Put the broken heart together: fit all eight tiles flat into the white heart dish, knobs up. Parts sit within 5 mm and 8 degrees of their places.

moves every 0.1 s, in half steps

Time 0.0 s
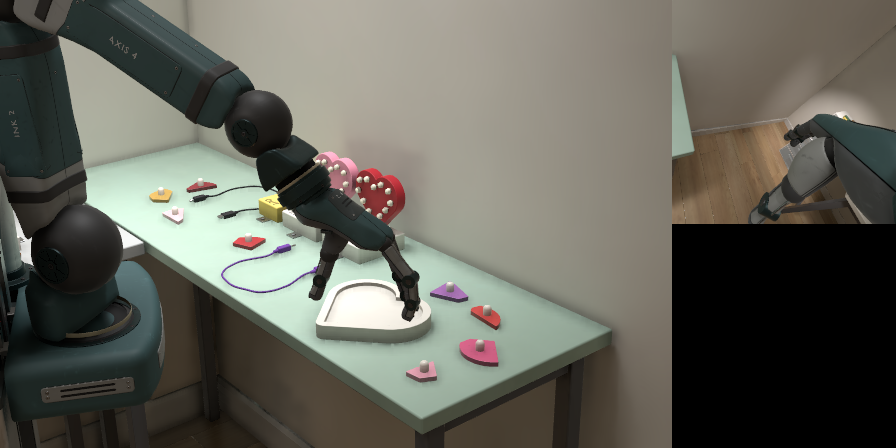C522 R506637516500600501593500462096t515488623i521606624m504606625e403548553

hold
B500500503
B500500509
B500500519
B500500528
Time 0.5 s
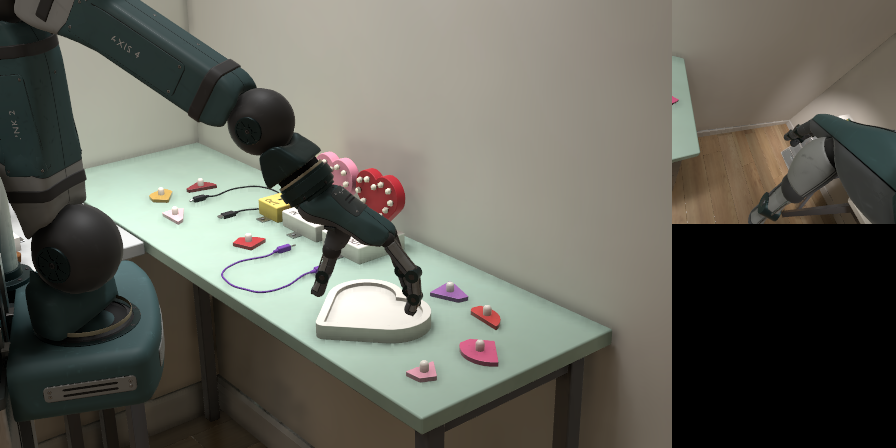C522 R507637520500600501594500466096t515488623i521606624m504606625e403548553

B500500537
B500500545
R501500501 B500500553
B500500559
B500500565
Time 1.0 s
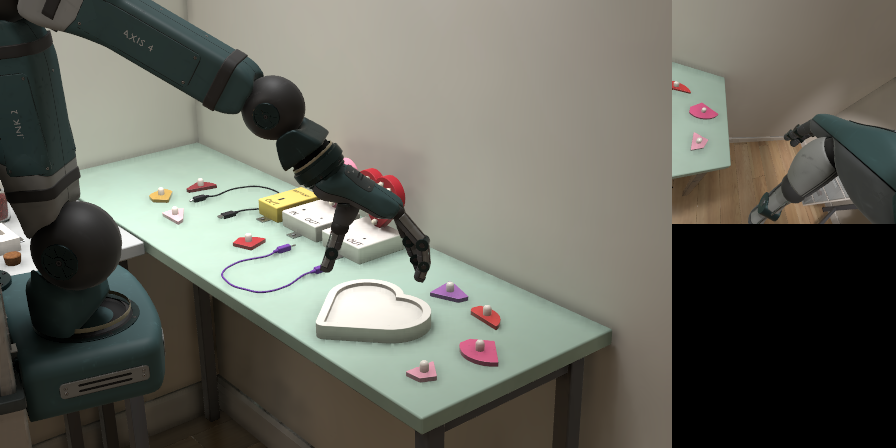C522 R510637541500600501599500485096t515488623i521606624m504606625e402548553

R498500501 B500500570
B500500575
B500500577
B500500579
B500500581
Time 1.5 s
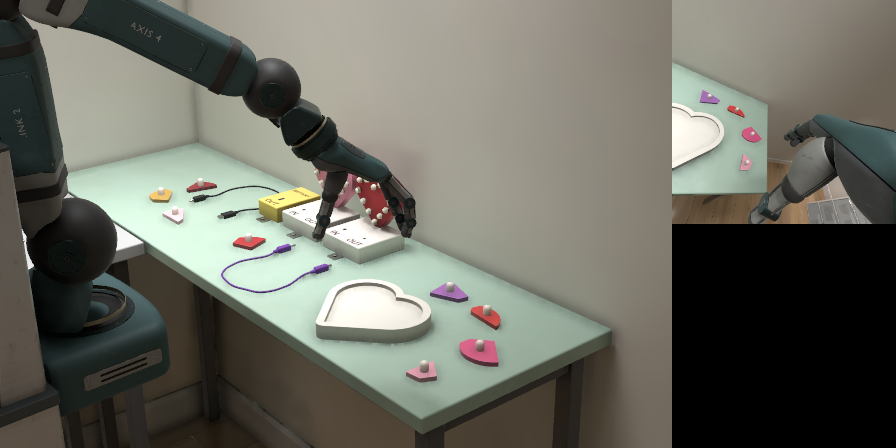C522 R506637573500600501599500514096t515488623i521606624m504606625e399548553

B500500581
B500500580
B500500577
B500500574
B500500569
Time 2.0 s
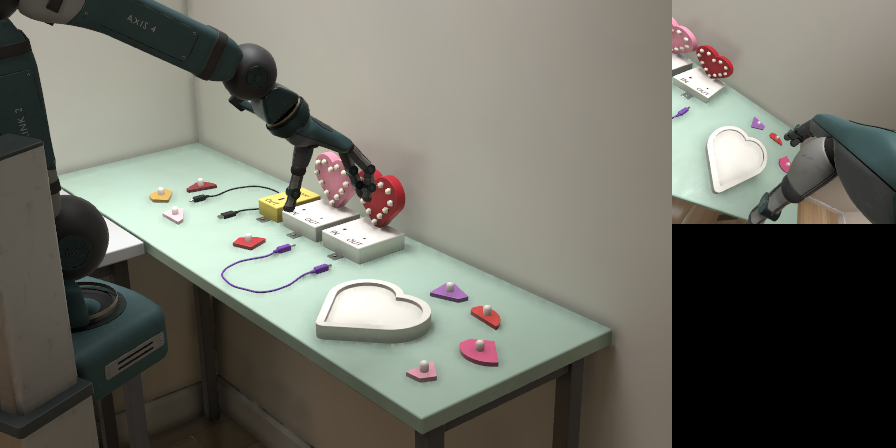C522 R493637603500600501591500542096t515488623i521606624m504606625e397548552

B500500564
B500500558
B500500551
B500500543
B500500535
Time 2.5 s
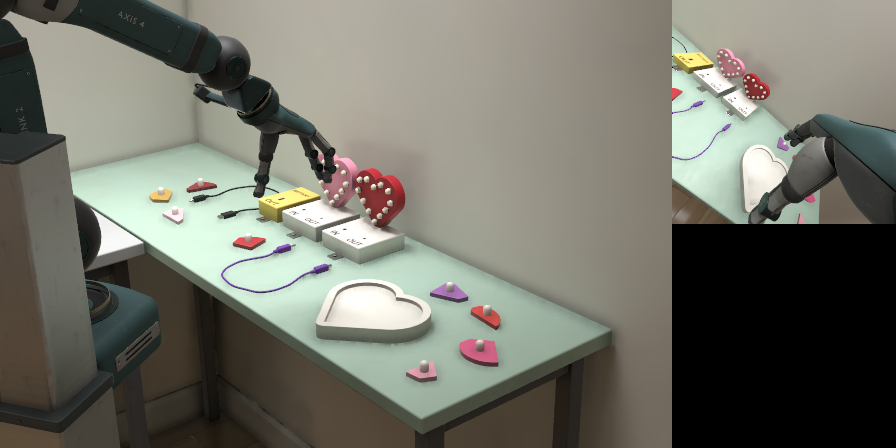C522 R480637620499600501581500559096t515488623i521606624m504606625e395548551

R502500500 B500500527
B500500518
R500500498 B500500508
B506500501
R500500500 B519500499
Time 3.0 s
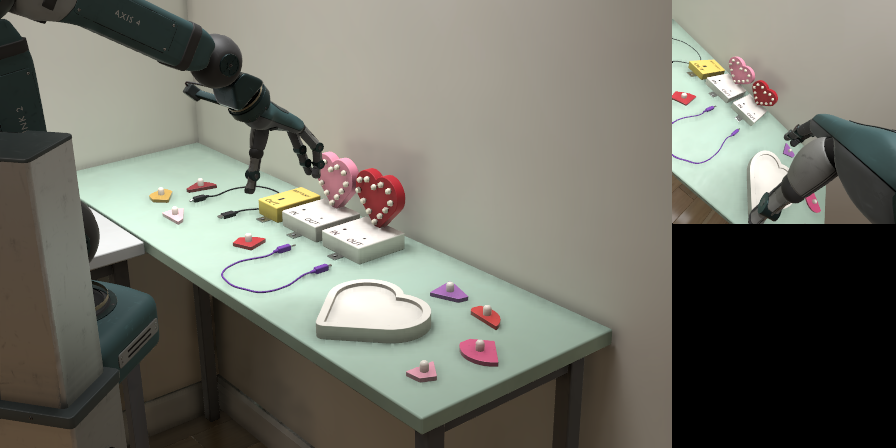C522 R477637624500600501578500563096t515488623i521606624m504606625e395548552

B534500499
B546500500
B553500500
B553500500
B547500500
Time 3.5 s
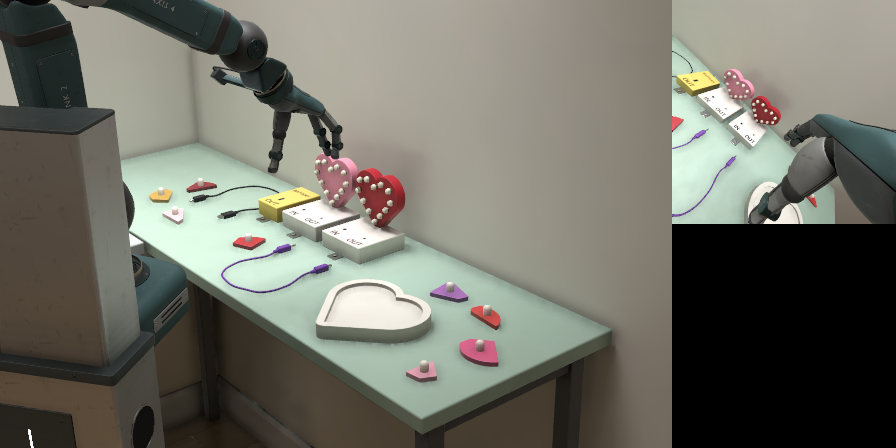C522 R485637650499600500578500563096t515488623i521606624m504606625e402548575

B536500500
B521500500
hold
hold
hold
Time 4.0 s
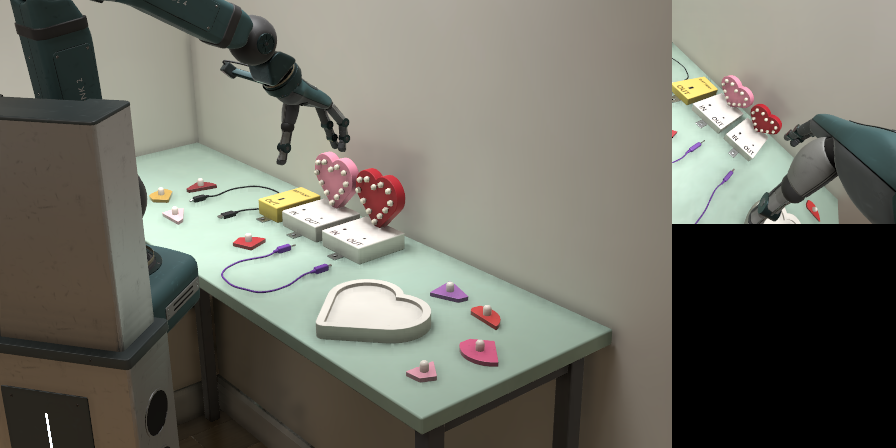C522 R487637657500600501578500563096t515488623i521606624m504606625e405548585

hold
hold
hold
E499500
E486500
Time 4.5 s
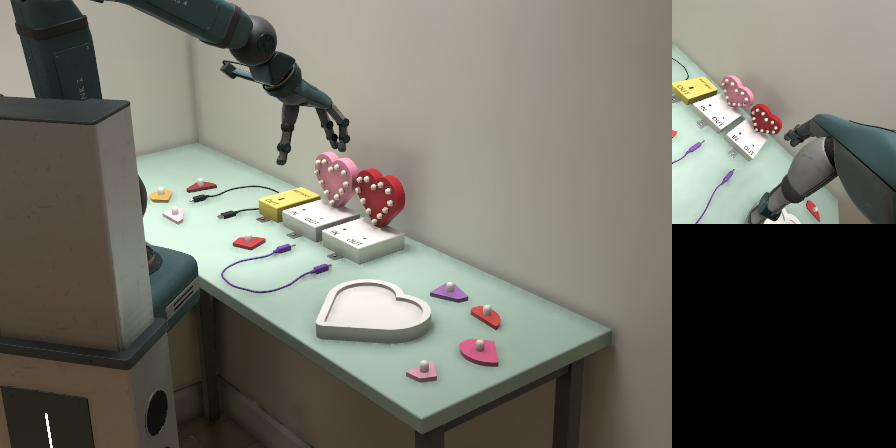C522 R487637657500600500578500563096t515488623i521606624m504606625e405548585

E461501
E428502
E397503
E372504
E357504
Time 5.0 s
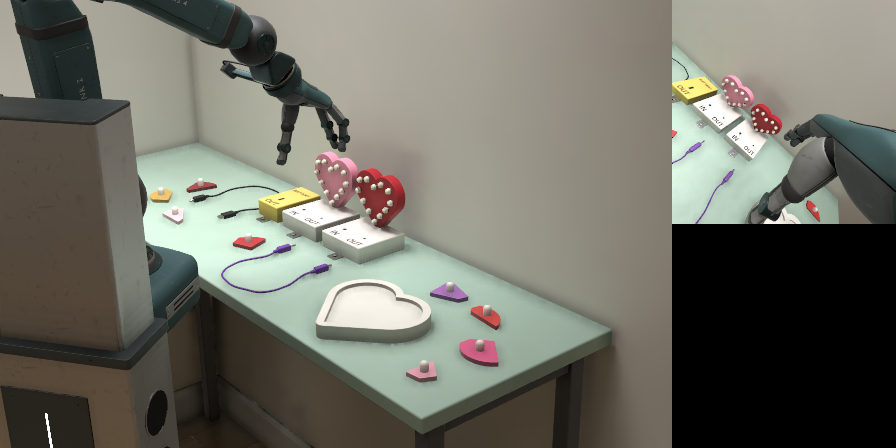C522 R487637657500600500578500563096t515488623i521606624m504606625e405548585

E354504
E362504
E383504
E413503
E448501
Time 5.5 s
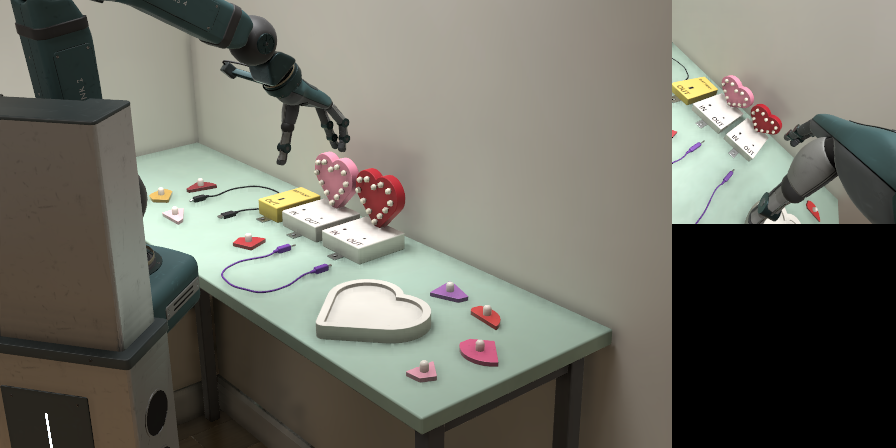C522 R487637657500600500578500563096t515488623i521606624m504606625e405548585

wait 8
Ri501500500m501500500
Ri502500500m502500500
Ri502500500
hold
hold
hold
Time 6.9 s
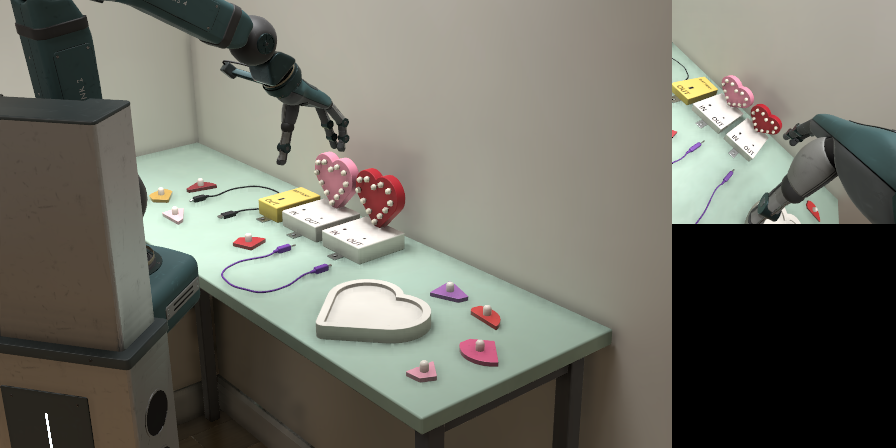C522 R487637657500600500578500563096t515488623i523606624m506606625e405548585

hold
R505500496500502500500t500505501i501493501m500494500
R516500491500504500500t500511501i501485501m500488500
R538500480497508500500t500514501i500486501m500488500
R559502468493512503500t500513500i500489500m500488500
R576514458493516503500t500512500i500489500m500488500
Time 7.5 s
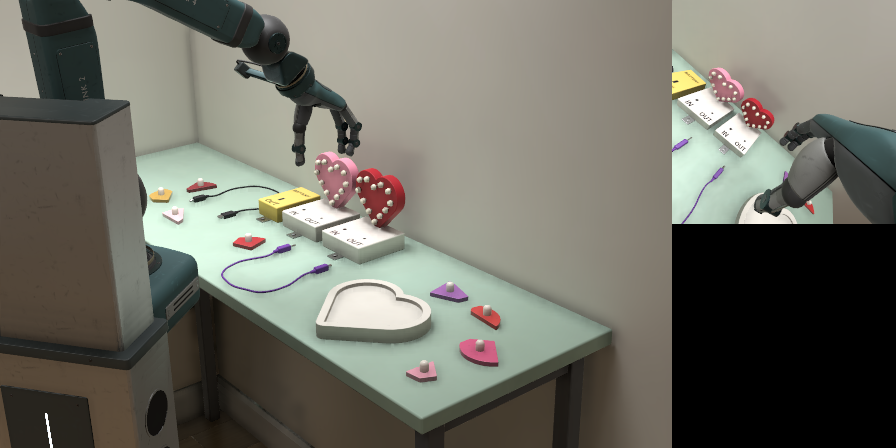C522 R493637654499600499581501559077t515500624i524591626m506594625e408548588

R586526450495520504500t500512500i500489500m501488500
R591542446495520504500t500513500i500489500m501488500
R592556445495520504500t500511500i500488500m500488500
R592562445497520505500t500510500i500488500m500488500
R593562443497520505500t500509500i500494500m500488500
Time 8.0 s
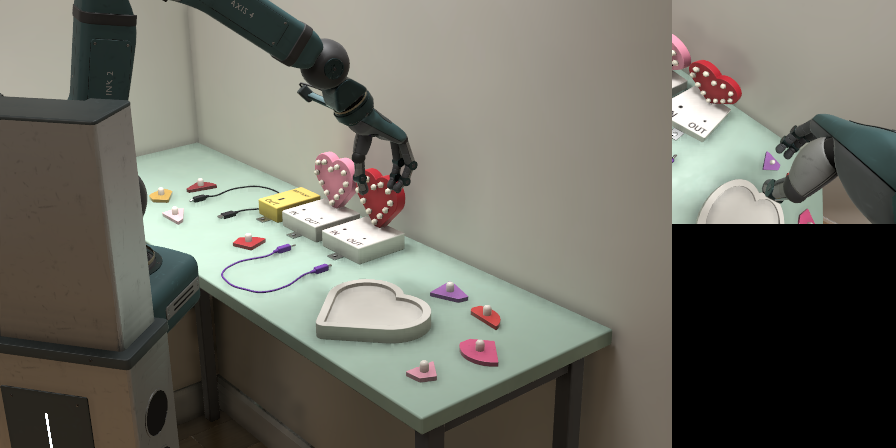C522 R518649640493600495591509541038t515519624i524571626m506574625e428548598

R593562443497518505500t500509500i500494500m500495500
R592564442498518506500t500503500m500495500
R591564444499520504500t500504500
R591562444499520504500t500503499i500497499m500497499
R589562445501518506500t500501500i500499500m500499500
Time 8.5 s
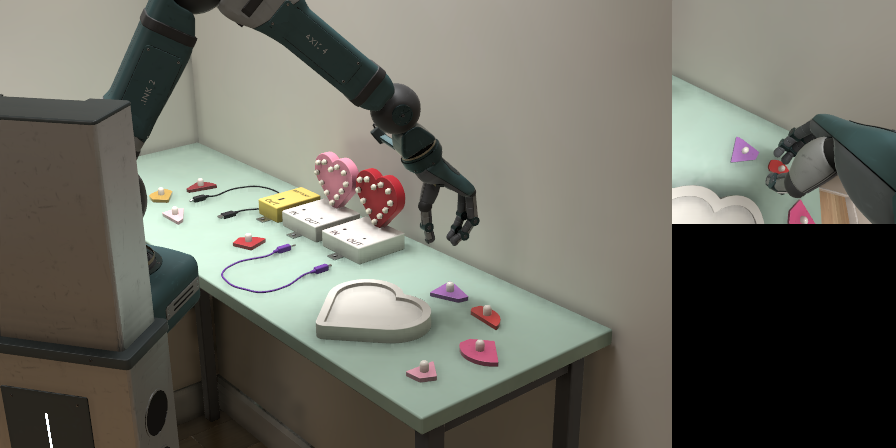C522 R543666626485599495596516524022t515528624i524565626m507565625e455557602

R584564449501516506500t500501500
R566560458500514503500i500501500
R546552469502510501500
R524534483
R509518494500502500500
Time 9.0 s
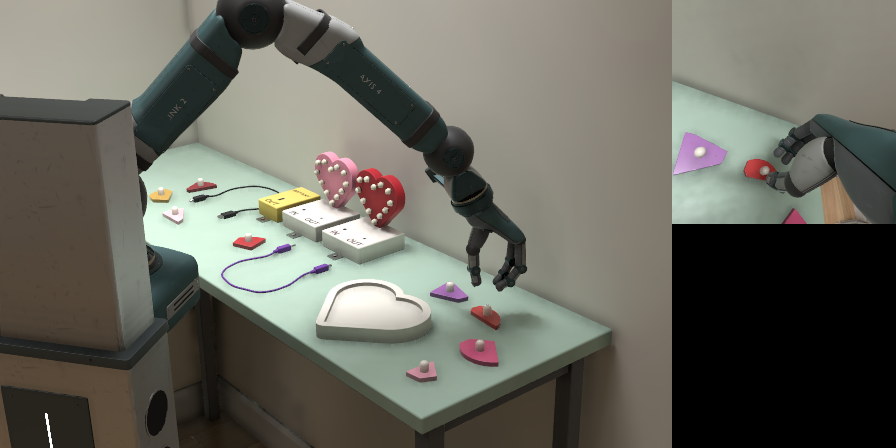C522 R558680617481598497597519514021t515528624i524565625m507565626e472569601

R501508498
hold
hold
R500500500
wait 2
R500504500
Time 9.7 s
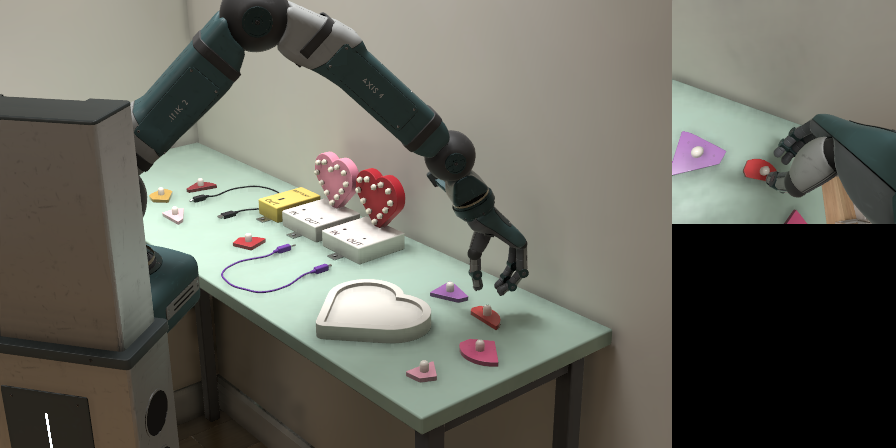C522 R558682617481598497597519513021t515528624i524565625m507565626e473570601

R498510499
R498518499
R497524498
R496522499
R497516500
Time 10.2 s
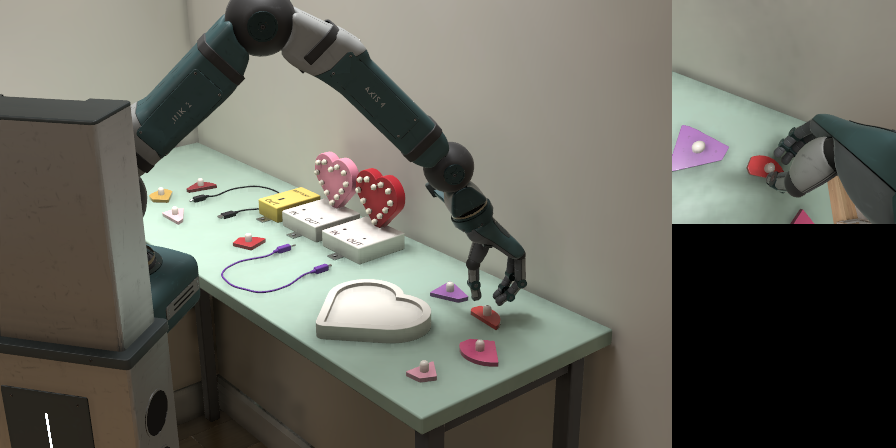C522 R558686616481598497597519513021t515528624i524565625m507565626e474571601

R500516500
R500522500
R500520500
R500512500
R500508500500500497500
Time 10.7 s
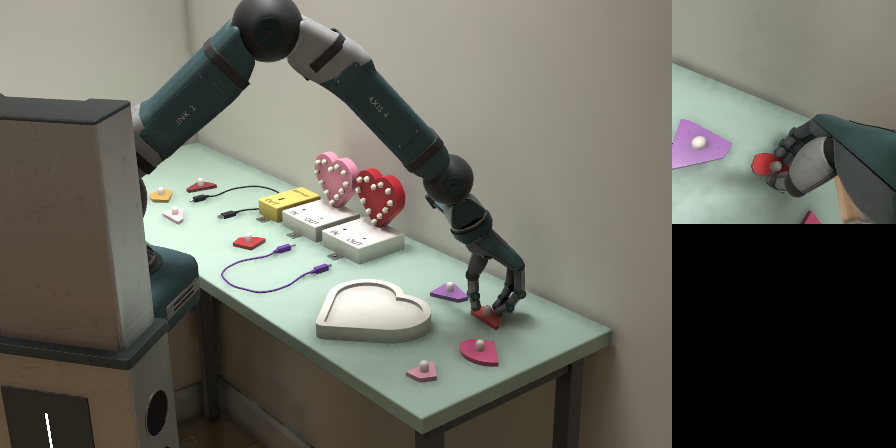C522 R558691616481598497597519513021t515528624i524565625m507565625e477573601

R500506500
R500506500m500501500
hold
Rm500503501
hold
Rt500505500i500496500m500498501
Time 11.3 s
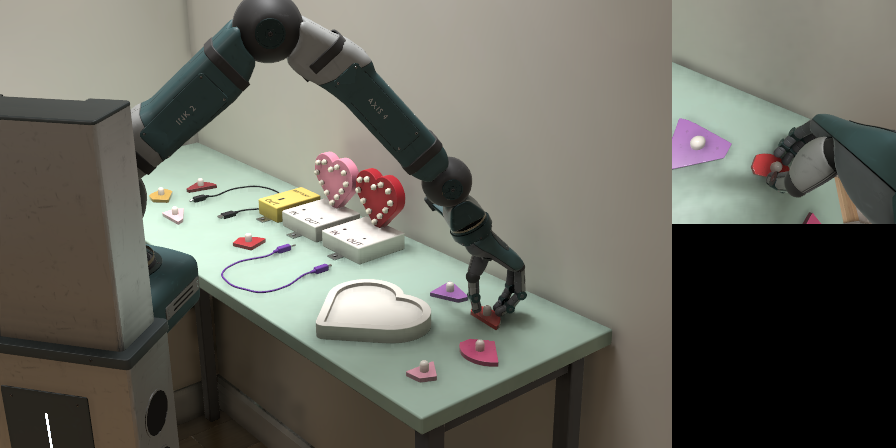C522 R558692616482598497597518513020t515529624i524565625m506564624e477574601

R498502499
Rt500505500i500495500m500497501
Rt499500500i500495500m500497501
R499504502t500499500i500499500m500496501
Rm500495500
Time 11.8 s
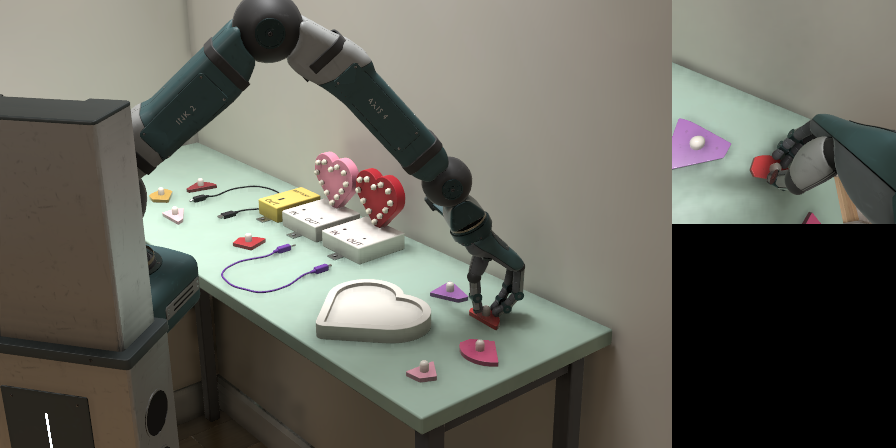C522 R558692616482598498597518513014t515530625i524561626m506559625e477574601

Rm500495500
Ri500501500m500495500
Rm500495500
Rt500504499i500499500m500500499
Rt500505499m500502500
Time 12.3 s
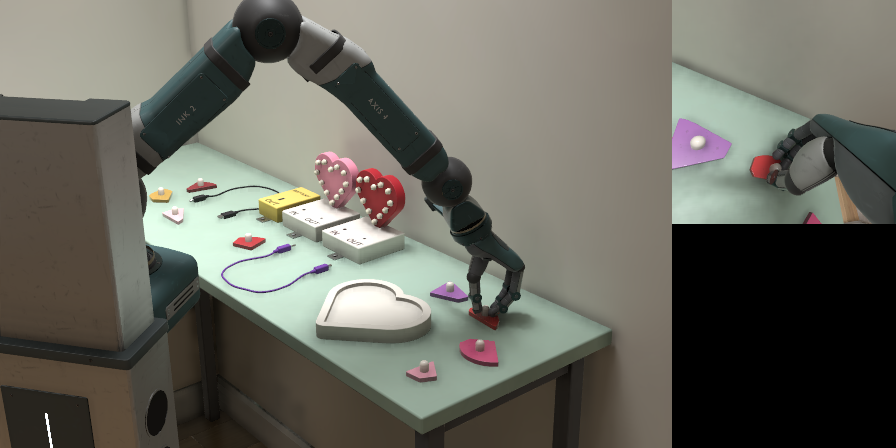C522 R558692616482598498597518513011t515530625i524561625m506553625e477574601

Rt500503499
R498500499t500501500m500499500
R500498500t500502500m500496500
Rt500504499m500499499
R500500500m500500499
hold
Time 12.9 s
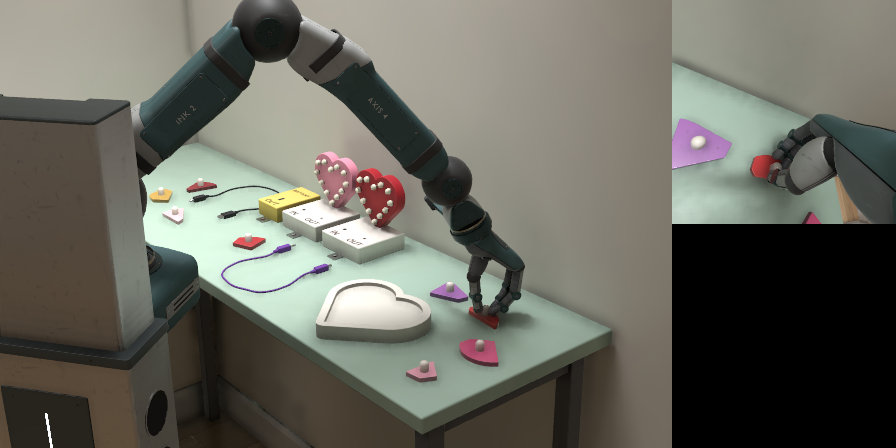C522 R558692616482598497597518513011t515532624i524561626m507554625e477574601

R500502500
Rt500502500
hold
hold
R500500500
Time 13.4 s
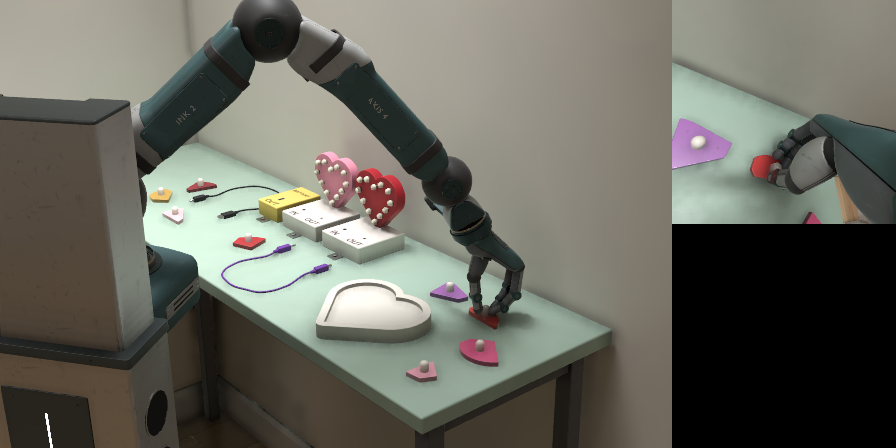C522 R558692616482598498597518513011t515531625i524561626m507554625e477574601

R500496500
R500490500
R498480499
R492460501499498502500t500503499i499498500m500499500
R481446503497494500500m500499500
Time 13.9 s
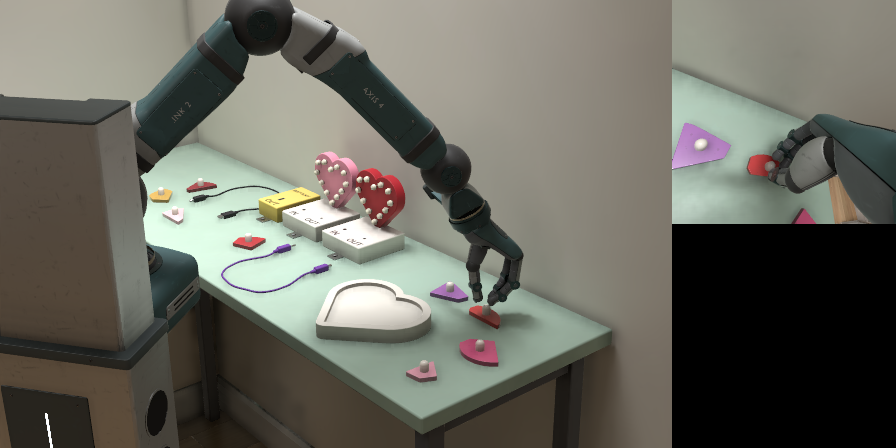C522 R557685616482598497597519515007t515534624i524559625m507554625e474571601

R455446505496488499500t500505500i500495500m500497501
R428458508493480500500i500495500
R413476510490476500500i500495500
R404492511490474500500t500504500i500494500
R413502510493476500500t500505500
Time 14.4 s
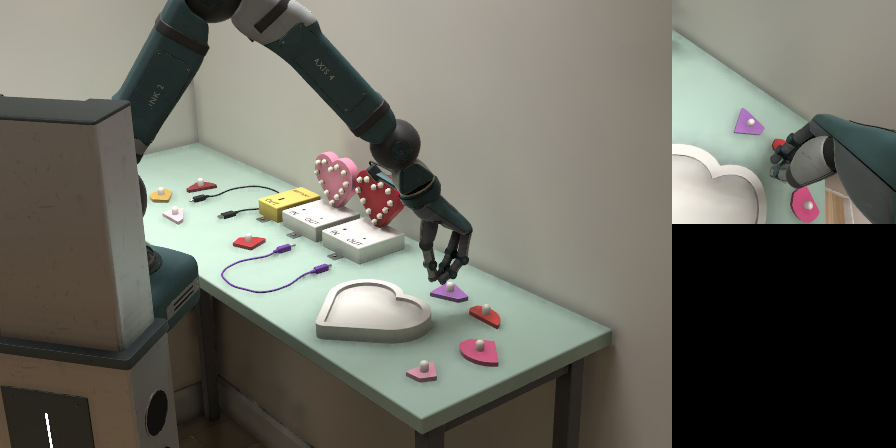C522 R535678618485598486593519532000t516540624i524553626m507551626e458559601

R449502506494486501500t500502500i500498499m500499499
R486502502499496502500t500502499i500498499
hold
hold
Rm500499500
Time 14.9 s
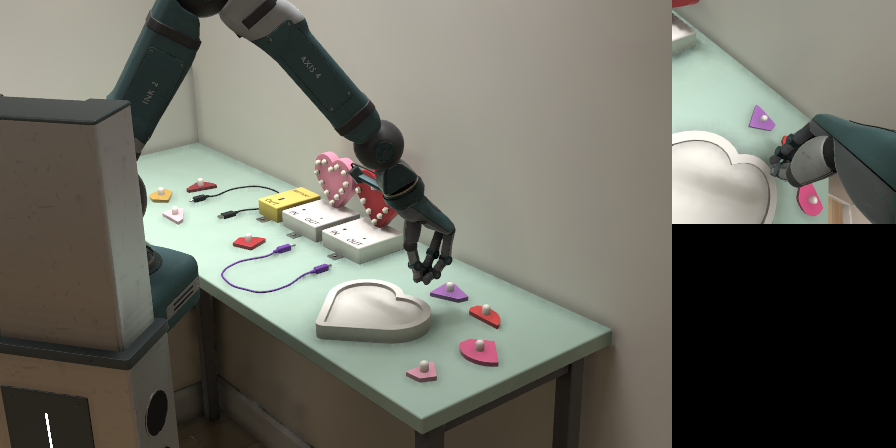C522 R532678619485598484591520536000t516541624i524551625m507551625e454557601

R500500500
Rt500498500i500503500m500504500
Rt500493500i500506500m500510500
Rt500491500i500510500m500511500
Ri500510500m500508500
hold
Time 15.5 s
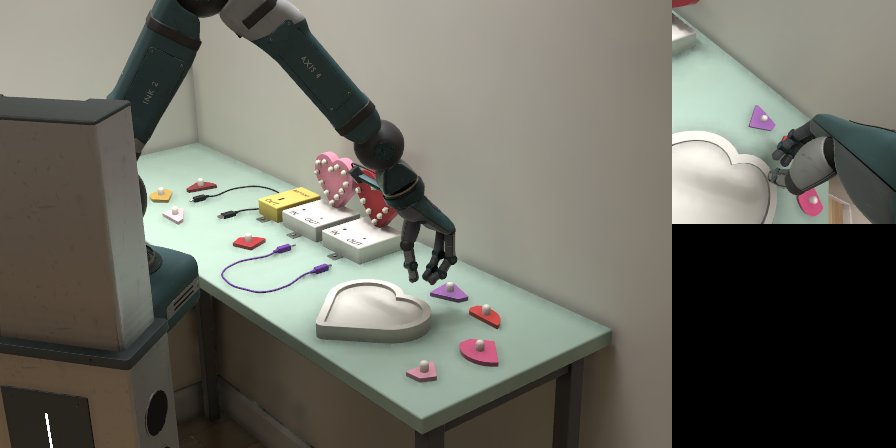C522 R532678619485598484591520536014t515532624i524561625m507562625e454557601

hold
R506500499500502500500
R518500498502504501500
R542500495504512501500
R566502493507518500500
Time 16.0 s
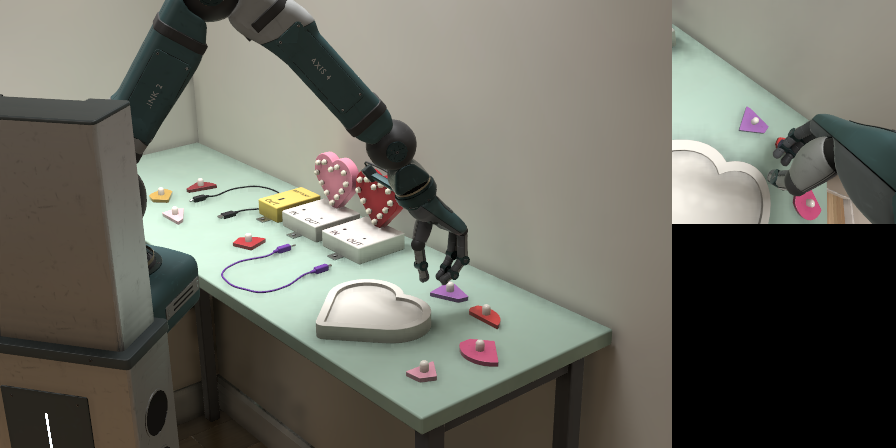C522 R538678618484598487593520530016t516532624i524563625m507562625e457559601

R585504491507522500500
R590510490509524501500
R575522491507522500500
R553532493506516499500
R528526495503508500500
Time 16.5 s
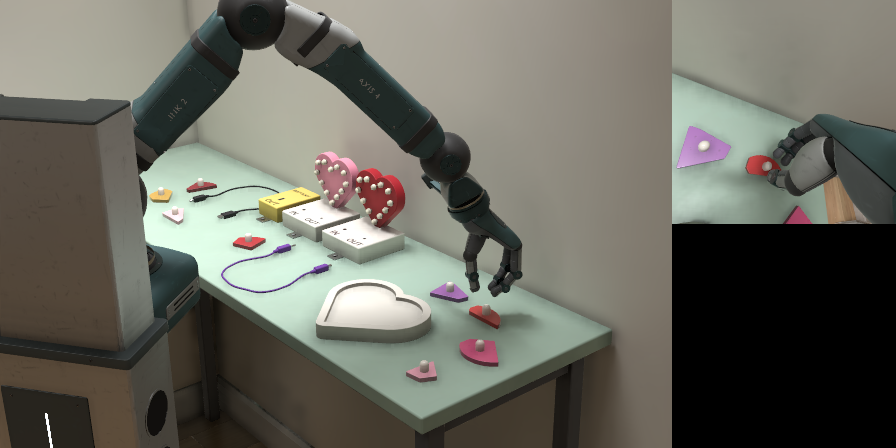C522 R557683616481598497597520514016t516532624i524563625m507562625e472569601

R509514497
R503506500
R500504500
hold
hold
hold
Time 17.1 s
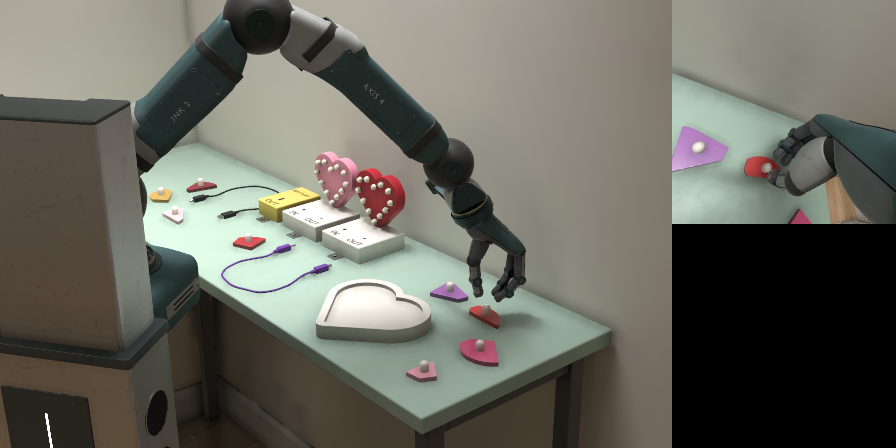C522 R558685616481598497597519514016t516532624i524563625m507562625e474571601

R498512503501500498500
R497524505
R498526503
R499522502
R499516502
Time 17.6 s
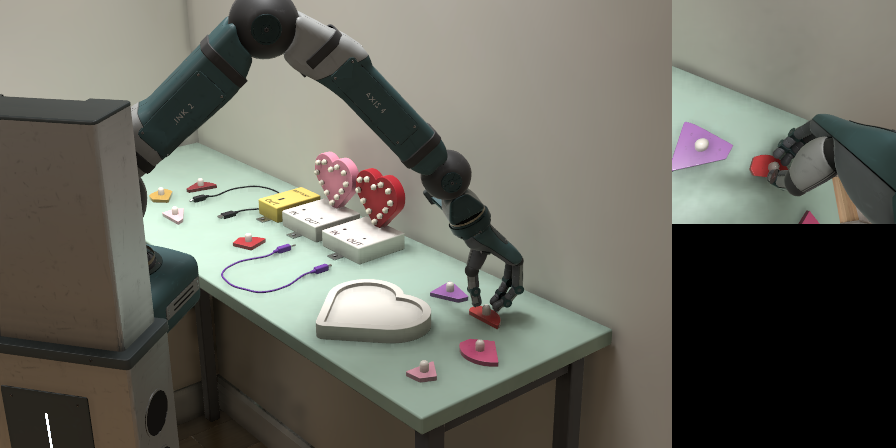C522 R557690617482598497597519514016t516532624i524563625m507562625e476573602

R500510500
R500504500
hold
Rt500504500i500495500m500495500
hold
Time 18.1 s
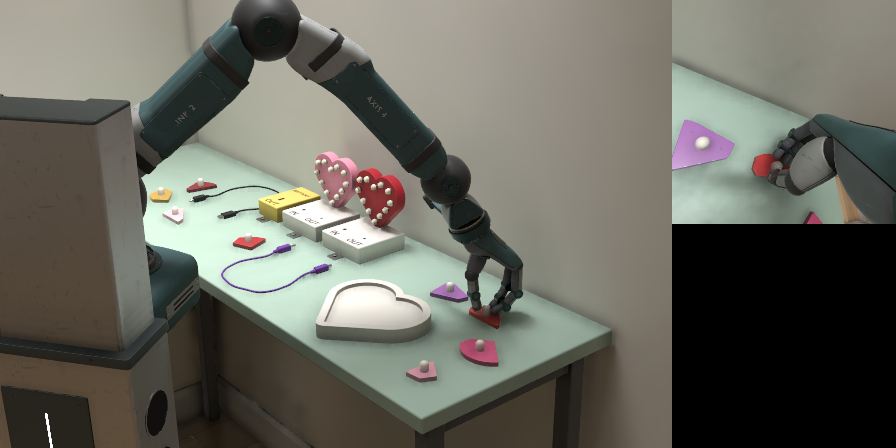C522 R557691617482598497597519514012t516533624i524561625m507560625e476573602

R500502500i500495500m500495500
Rt500503500i500495500m500495500
Rt499498500i500495500m499500500
Ri500495500m500501500
Rt500502499i499499499m500498499
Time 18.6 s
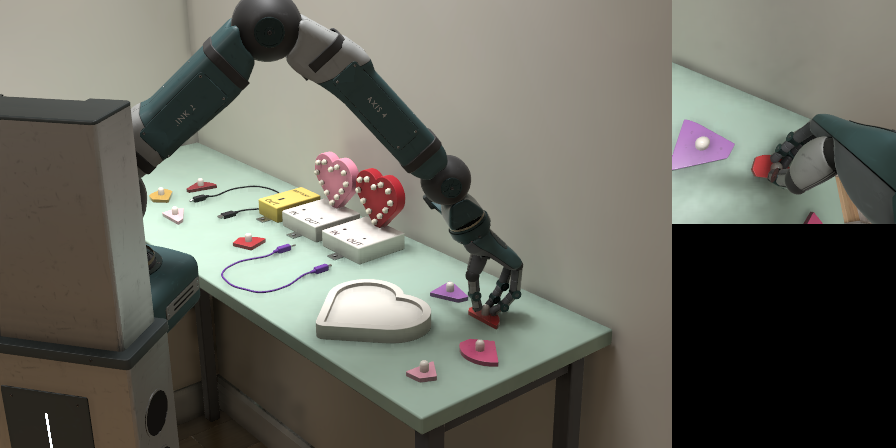C522 R557691617482598497597519514008t515533624i525554626m506558626e476573602

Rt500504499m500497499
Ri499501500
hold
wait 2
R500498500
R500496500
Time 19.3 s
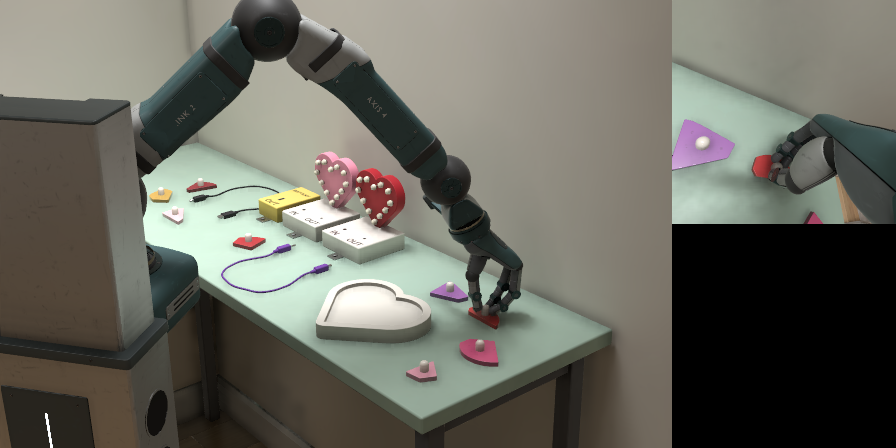C522 R557691617482598497597519514007t515534624i524555626m506557625e476573602

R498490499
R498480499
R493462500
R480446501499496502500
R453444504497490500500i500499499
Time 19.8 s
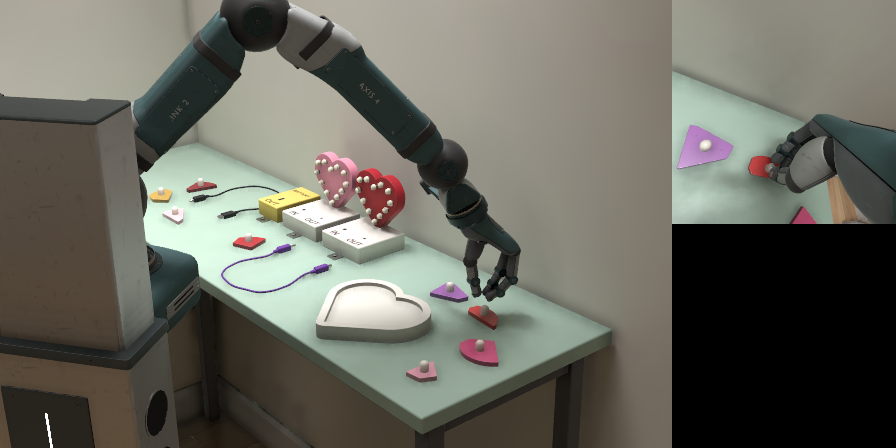C522 R556685617482598497597519514004t515536623i523555626m506555625e471568601

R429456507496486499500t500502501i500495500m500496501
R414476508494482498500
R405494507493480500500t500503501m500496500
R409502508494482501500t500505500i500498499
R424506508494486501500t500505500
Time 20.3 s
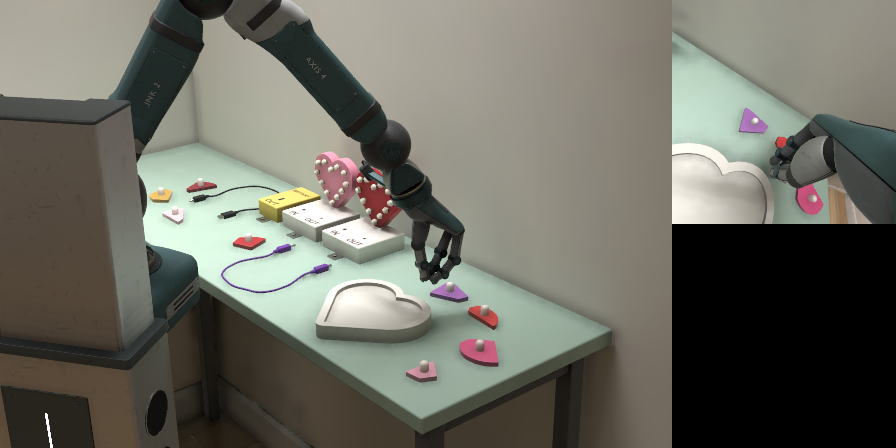C522 R532677618484598489594519529000t515539625i524550626m506551625e454557601

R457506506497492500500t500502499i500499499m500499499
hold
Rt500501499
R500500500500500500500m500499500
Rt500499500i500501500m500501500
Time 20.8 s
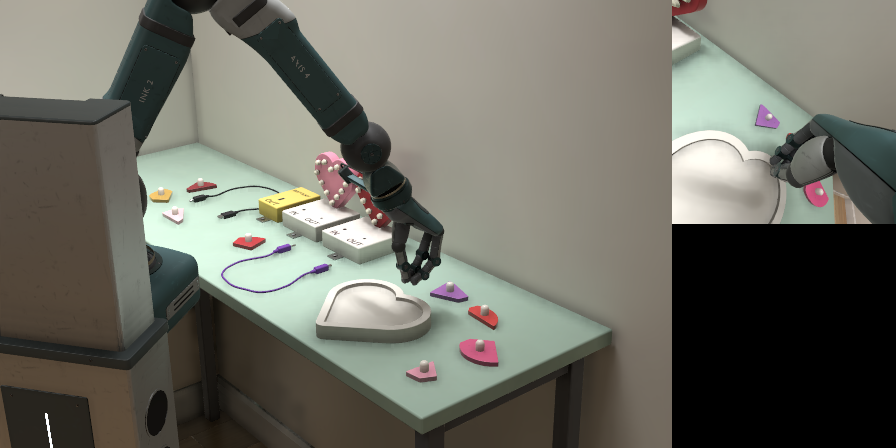C522 R527678619485598487593519532000t515540624i524550625m506550625e452556601

Rt500495500i501507501m500507501
Rt500492500i500511500m500511500
Rt500492500i500512500m500511500
Ri500507500
Ri500503500
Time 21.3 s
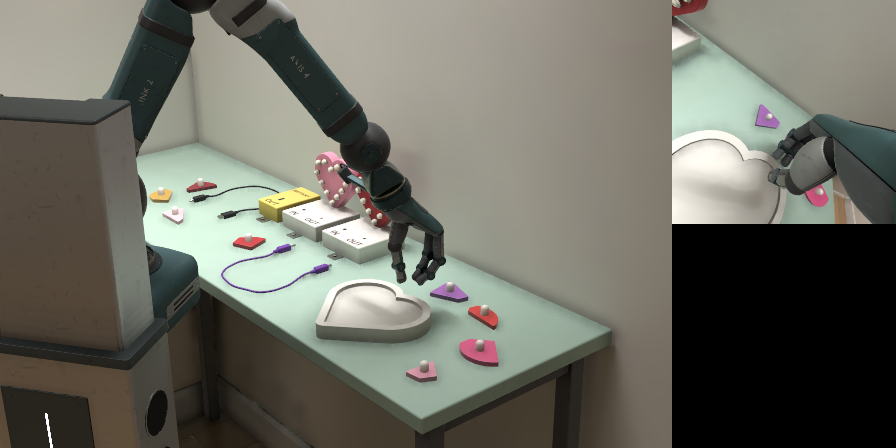C522 R527678619485598487593519532015t515532624i524562625m506562625e451556601

hold
R506500499500502500500
R516500499501504498500
R541500497503508495500
R569500495507514490500
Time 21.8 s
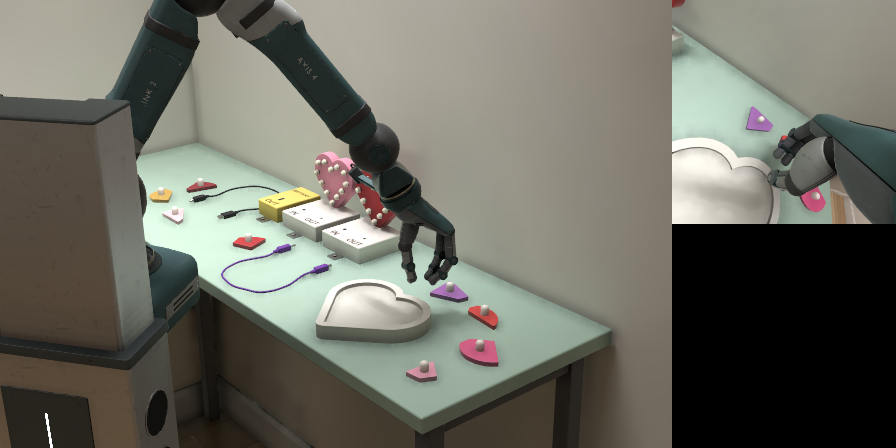C522 R533678619487599490595516528017t515531624i524563625m506563625e454557601

R589502491509518487500
R597506490510518485500
R586518492510516485500
R569532492508514489500
R541530494506508492500
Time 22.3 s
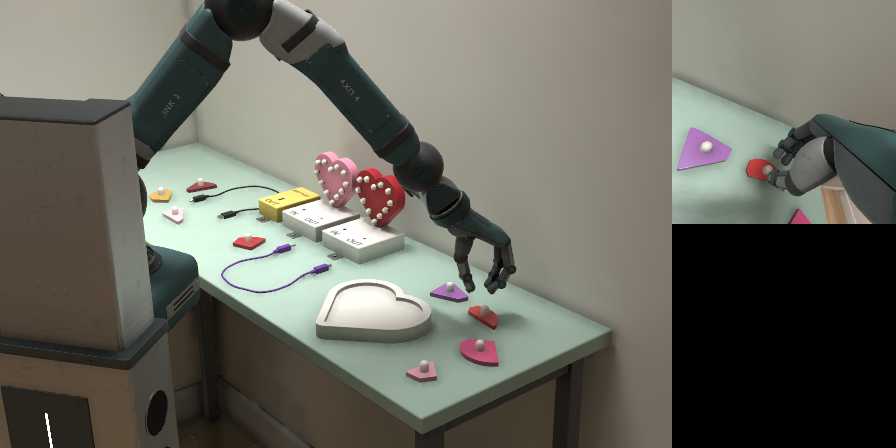C522 R555682617496600499599504515017t515531624i524563625m506563625e468565601

R517520497
R504508498
R501504498
R500502500500500500500
hold
hold
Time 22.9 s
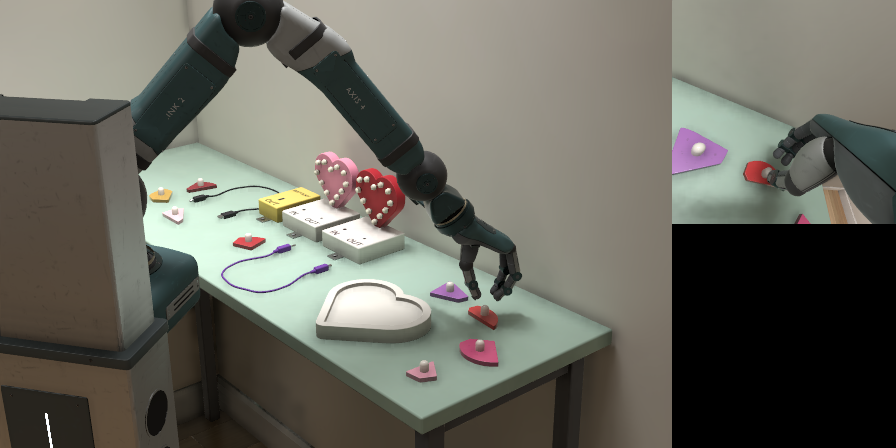C522 R557685617498600500599502514017t515531624i524563625m506563625e470568601

R496510499
R494522498501500498500
R496526499
R498524499
R500518500500500500500
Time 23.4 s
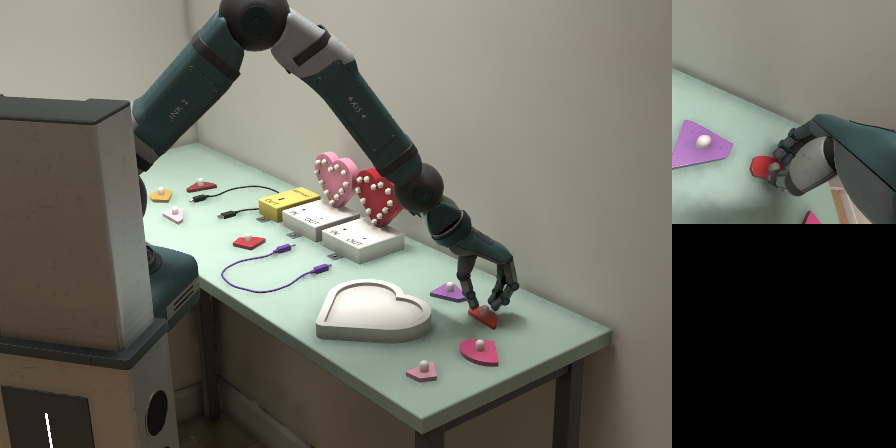C522 R556690617499600500599501514017t515531624i524563625m506563625e473570601

R500510500
hold
hold
Rt500504500i500496500m500496500
R500502500
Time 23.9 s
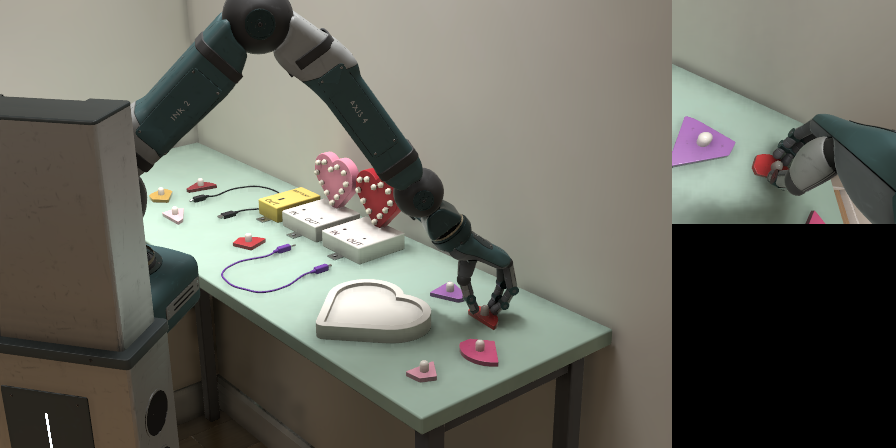C522 R556691617499600500599501514013t515533624i524561625m506561625e473570601

Rt500504500i500495500m500496500
Rt500504500i500495500m500495500
Rt500504500i500495500
Rt500499500i500495500m500501500
Rt500502499i499499499m500499499
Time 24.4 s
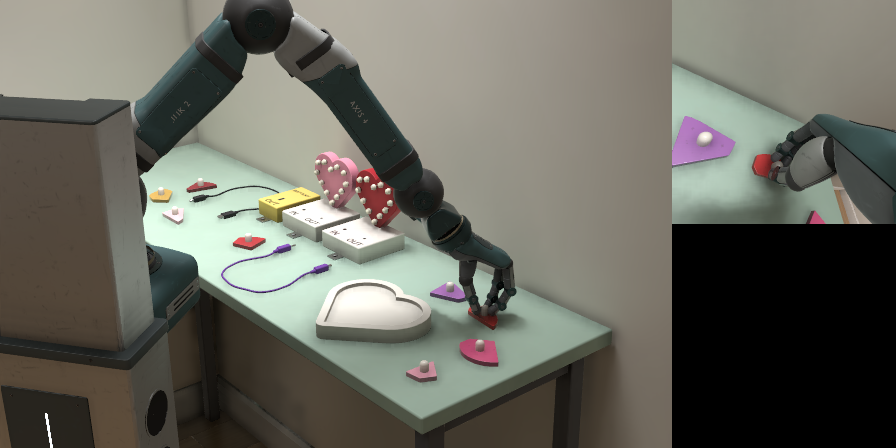C522 R556692617499600500599501514007t515534625i525555626m506558625e473570601

Rt500504499m500498499
Ri499500499
Rt500505499
Rt500504499i500498500
hold
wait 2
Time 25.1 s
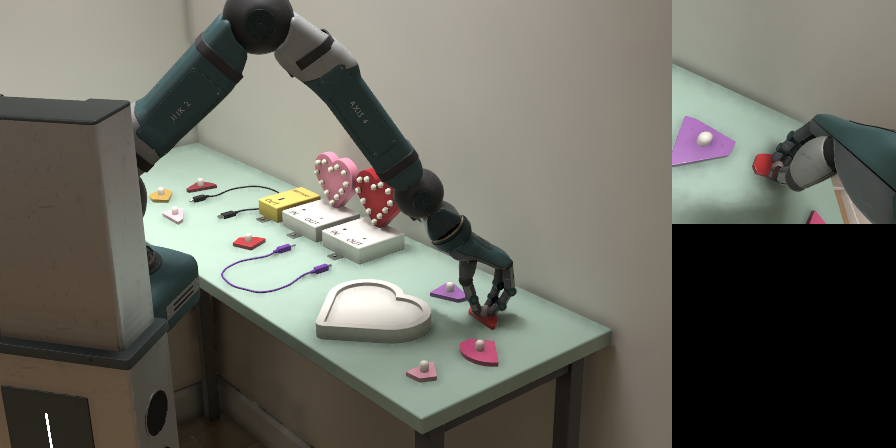C522 R556692617499600500599501514006t515535624i524556626m506558625e474571601

R500498500
R500492500
R500488500
R500486500
R500488500
